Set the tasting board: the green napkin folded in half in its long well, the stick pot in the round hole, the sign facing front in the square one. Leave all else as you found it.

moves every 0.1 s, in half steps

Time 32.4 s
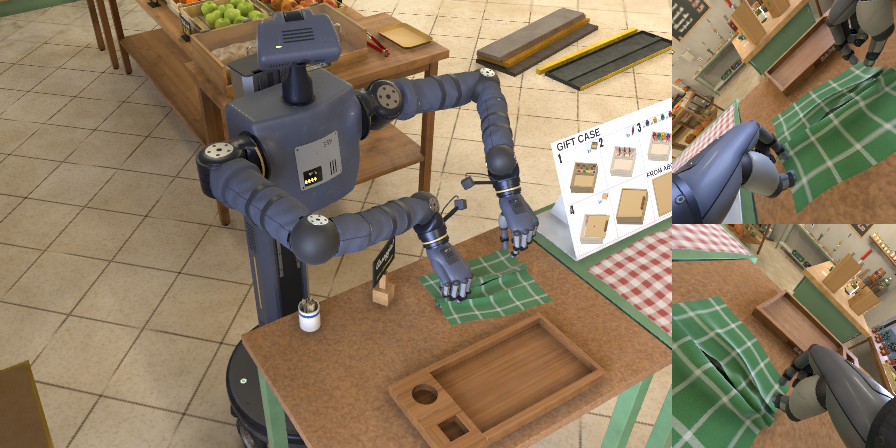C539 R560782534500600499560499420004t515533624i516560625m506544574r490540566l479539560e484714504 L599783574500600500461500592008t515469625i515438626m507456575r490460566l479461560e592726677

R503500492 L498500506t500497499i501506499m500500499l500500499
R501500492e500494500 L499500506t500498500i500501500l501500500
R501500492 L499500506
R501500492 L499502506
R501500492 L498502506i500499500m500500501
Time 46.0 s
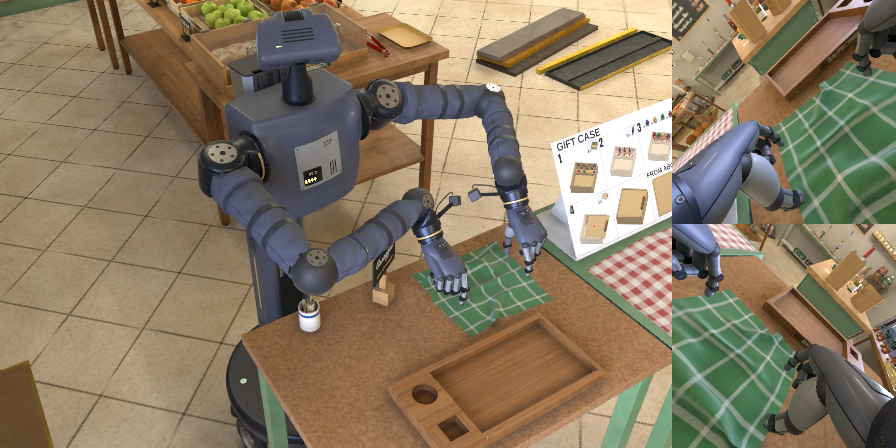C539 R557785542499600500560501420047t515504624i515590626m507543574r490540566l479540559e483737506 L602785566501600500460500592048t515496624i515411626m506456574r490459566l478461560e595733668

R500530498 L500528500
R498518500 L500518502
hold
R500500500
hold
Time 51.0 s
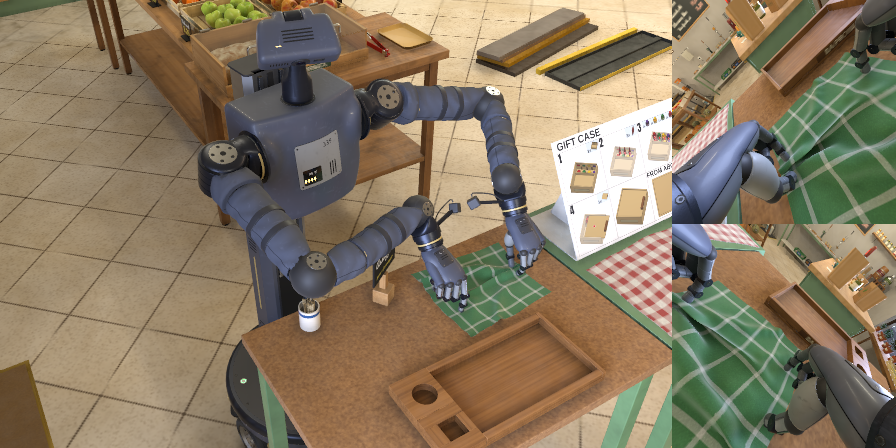C539 R558790541499600500560501420047t515504624i515590626m507543574r490540566l479540559e483739507 L602791566501600500460500592007t516471623i517441623m506456566r490460559l479460553e595735668

Lt500492499i500506499m500500497r500499498
Lt501492498m500499498l500499499
Lt501492498i501505499r500499499l500499499
Li501505499r499499499
L500506500t500494499
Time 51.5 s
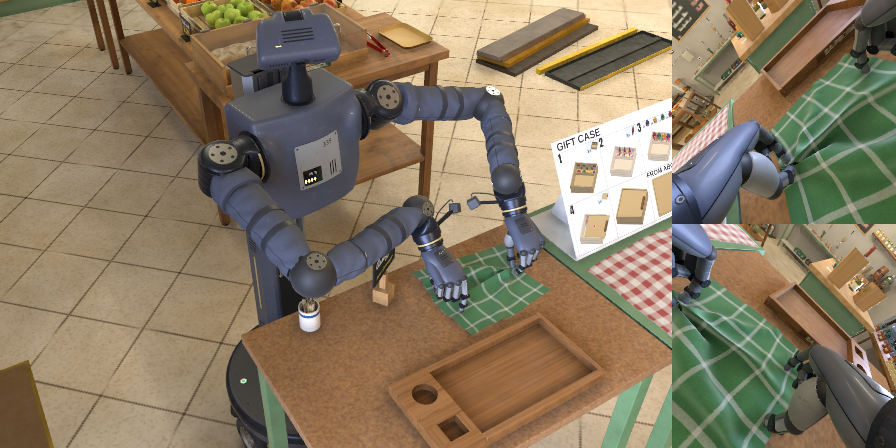C539 R558790541499600500560501420047t515504624i515590626m507543574r490540566l479540559e482739506 L602791566501600500460500592000t517464622i517446623m506455563r490458557l478459551e595735668

Li500505499r500499499
L500506502t499495499r500499499
Lt500494499i501506498
hold
Li501507498
Re502492498 Lt500493498
hold
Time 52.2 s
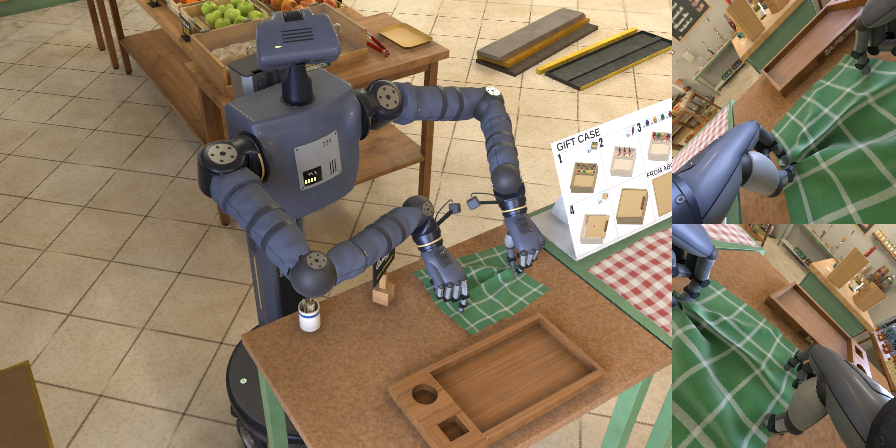C539 R557790541499600500560501420047t515504624i515590626m507543574r490540566l479540559e483738506 L602791565501600500460501592000t516464623i517447623m506455563r490457556l478458551e595735668

Re506466495
Re514440495 Li501507498
Re518424498
Re518422502 Lt500492498i501508498
Re521420510 Li501508497
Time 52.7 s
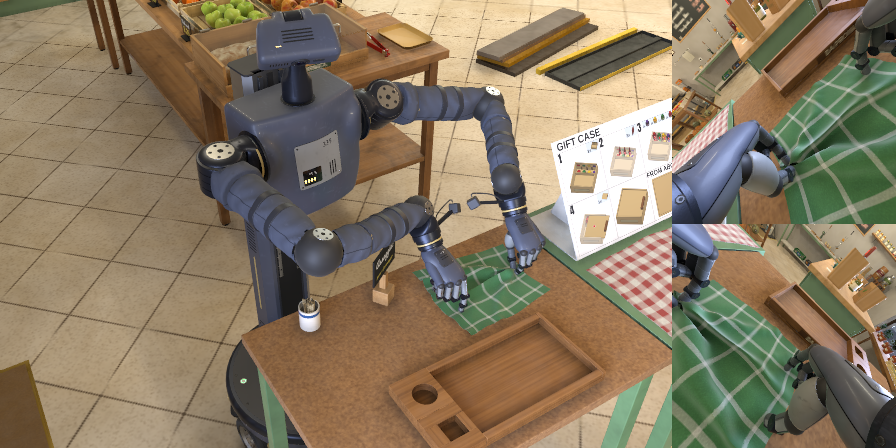C539 R558790541499600500560500420047t515504624i515590626m507543574r490540566l479540559e486723506 L602790565501600500460501592000t516464623i517447624m506455563r490457556l478458551e595735668

Re519422514 Le500500500
Re517430517 Lt500490497i502508497
hold
hold
Li501509497
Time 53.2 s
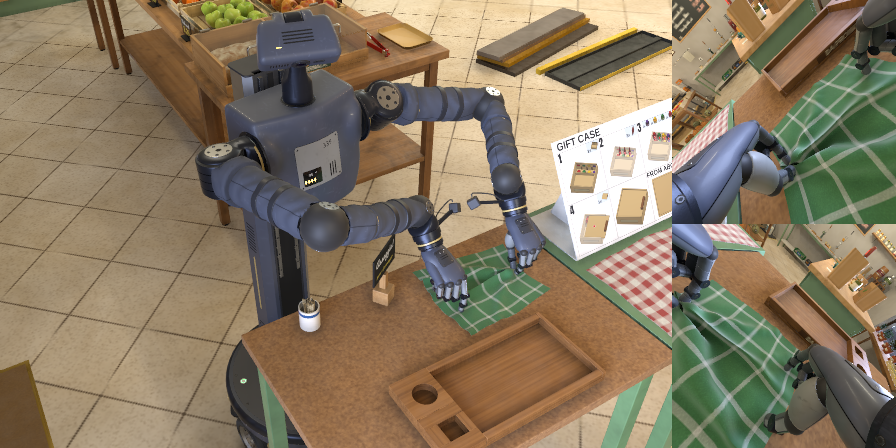C539 R558790541499600500560501420047t515504624i515590626m507543574r490540566l479540559e489710509 L602790565501600500460501592000t517463623i518447624m506455563r490457556l478458551e595735668

hold
hold
R500500504
R497500508500502498500
R497500508e500510498
R500500504
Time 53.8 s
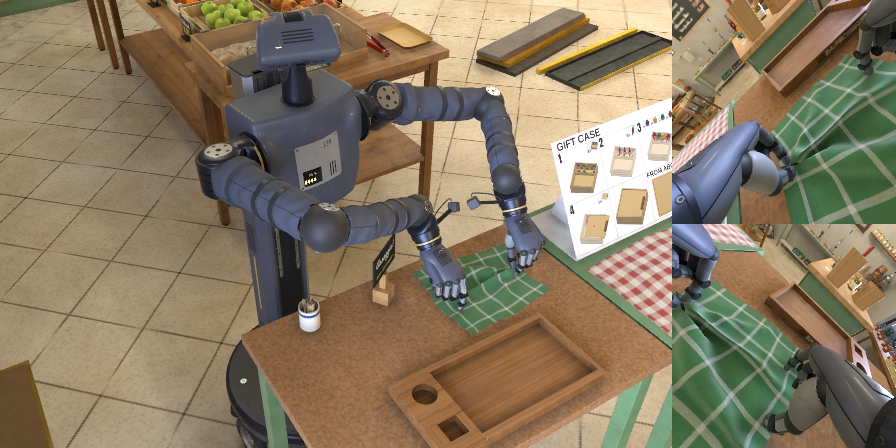C539 R557790542500600500560500420047t515504624i515590626m507543574r490540566l479540559e489711508 L602790565501600500460501592000t517464623i517447624m506455563r490457556l478458551e595735668

hold
hold
hold
R502502500
R500504500
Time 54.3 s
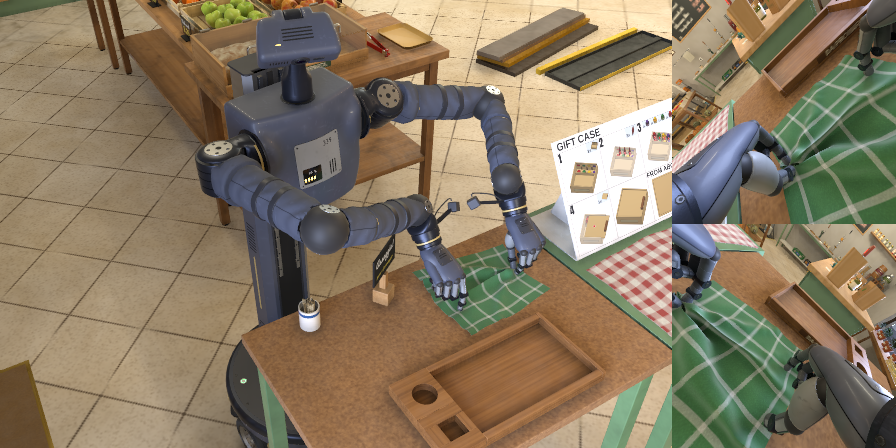C539 R557790542500600500560500420047t515504624i515590626m507543574r490540566l479540559e489712508 L602790565501600500460501592000t516464623i517448624m506455563r490457556l478458551e595734668

R500506500
R500506500
R502506500
hold
R500506500
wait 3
Ri501499500
hold
hold
Rt500506500i500495500
hold
Ri500495500
Rt500506500i500494500
R500504498
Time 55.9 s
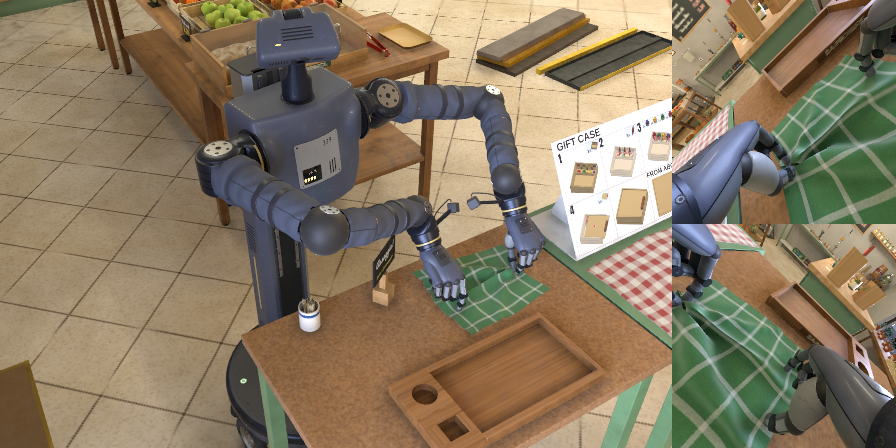C539 R557791542500600500560500420043t515506624i514586625m507543574r490540566l479540559e489712508 L602790565501600499460501592000t516463623i517447624m506455563r490457556l478458551e595734668

Rt500502500i500494500
Ri500494500
R500506500i500494500
hold
R500506500i501494500
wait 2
Rt500501500
Ri500494500
hold
Rt501506500i501495500m500500499
Rt501512501i502491500m500500497r500501498l500500498
Rt501516500i502486499r500500497
Rt501516500m500500497l501500497
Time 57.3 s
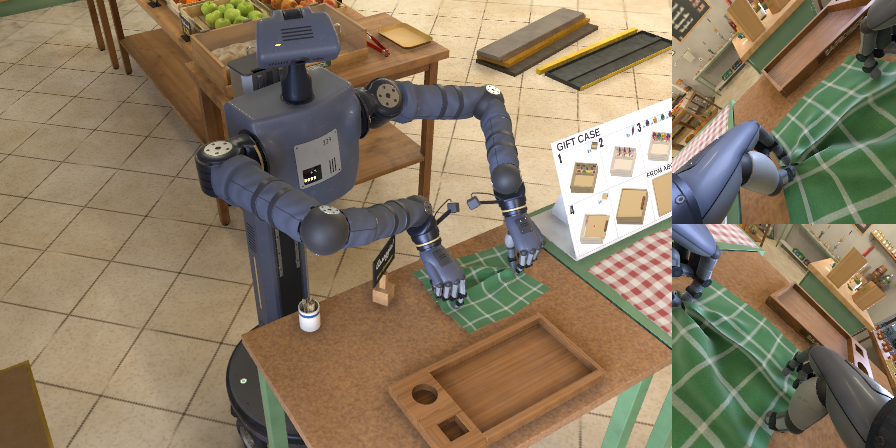C539 R557790542500600500560500420036t515509624i516576625m507543572r490540564l479540557e489712508 L602790565501600500460501592000t516463623i517447624m506455563r490457556l478458551e595734668

Rt501516499i501489499m500500497r500500497
R502506496498500500500t501516498i500493499m500500497r500500497l501501498
R502506494t501516498i500494499m500500497r500500497l500500498
Rt501516498i500494499m500500497r500500497l500500498
Rt501514498i500494499m500500497l500500498
